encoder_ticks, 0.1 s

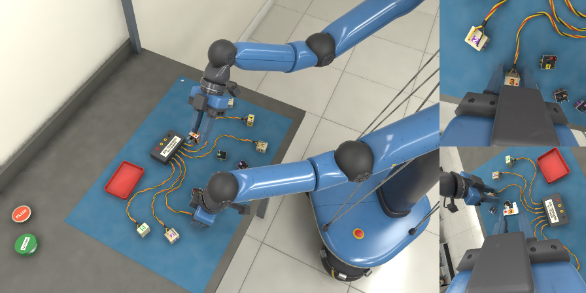R joints -17 54 58 25 -82 -22, 752 86 164, 34 54 -77, 70 -69 -17, 28. L joints 7 53 42 9 -80 -32, 766 263 19, 27 -13 -96, -42 -91 0, 40. Torso joints 619. Camera 760 696 1011, -6 -55 -83, -100 10 1
1855,2666,2712,2330,1119,1798,28,2126,2650,2526,2153,1132,1685,40,619

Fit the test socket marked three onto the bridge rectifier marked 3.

1855,2665,2712,2330,1119,1798,0,2125,2649,2531,2149,1128,1687,40,619
